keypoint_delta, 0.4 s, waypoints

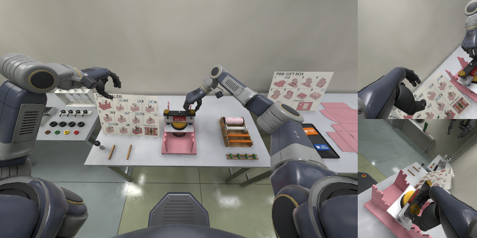R 79 517 461, 2 100 -5, -99 1 -16, 20, tips 14 30 123, 23 66 124, 6 64 123, -10 40 62, -21 39 56. L -269 317 393, 7 97 25, -25 26 -93, 42, tips 16 -18 124, 24 -75 125, 6 -76 125, -10 -40 66, -21 -39 60. Base. Head 0 52. Camera 1510, 0 79 61, 100 0 0

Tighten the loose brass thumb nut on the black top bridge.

R506499499472501482509500520t504522492i498488497m500491498r500501495l500500497 L500500499500500496502498504t500500500i500500500m500500500r500500500l500500500 B500500500 E499500
